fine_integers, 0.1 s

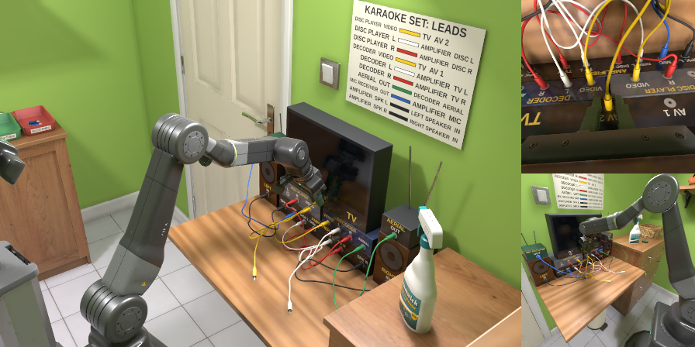R 733 -109 965, 45 -11 -88, 25 97 0, 21. Base. Camera -393 -850 1822, 66 57 -49, 65 -76 -1
73301,-10930,96479,3389,26376,-790,2063,0,0,0

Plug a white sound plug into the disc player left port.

71887,-10804,98357,3772,26225,-921,2063,27,-4,-1
